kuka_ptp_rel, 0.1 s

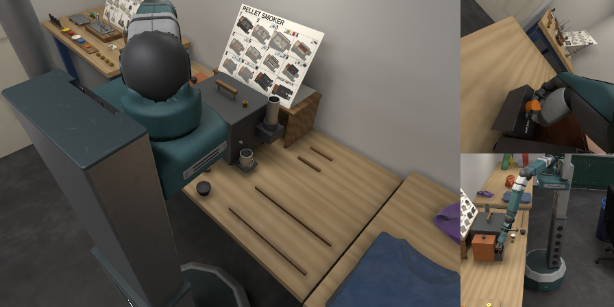R joints -52 91 63 -14 -22, 457 509 856, 23 -8 -97, 35 94 1, 20, tips 16 28 125, 21 63 125, 4 64 125. Torso joints 923. Base. Camera -205 -395 1658, 54 47 -70, 66 -75 1

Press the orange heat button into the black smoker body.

PTP_REL {A1 0.01, A2 -0.09, A3 0.19, A4 -0.13, A5 0.00}
GRIP(7.8)
SET_thumb({thumb_x -0.1, thumb_y -8.0, thumb_z 2.0})
SET_index({index_x 0.0, index_y 5.2, index_z 1.1})
SET_middle({middle_x 0.0, middle_y 3.2, middle_z 1.1})
